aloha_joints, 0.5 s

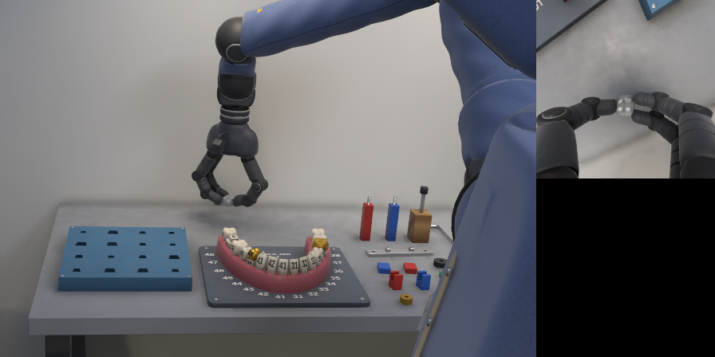R joints -26 122 2 91 -61 27 114, 644 -785 848, 1 -1 -100, 99 -13 1, 21, tips 0 -24 158, 15 20 160, -15 20 160. Torso joints 510. Base. Camera 94 777 1420, 27 -92 -30, -95 -31 7
[-0.460, 2.128, 0.033, 1.587, -1.061, 0.465, 1.986, 0.14, 0.000, -0.024, 0.158, 0.015, 0.020, 0.160, -0.015, 0.020, 0.160, 0.510, 0.000, 0.000, 0.000]

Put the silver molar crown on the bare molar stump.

[-0.295, 2.174, -0.017, 1.826, -1.069, 0.449, 1.808, 0.04, 0.000, -0.019, 0.156, 0.015, 0.017, 0.158, -0.015, 0.017, 0.159, 0.510, 0.000, 0.000, 0.000]
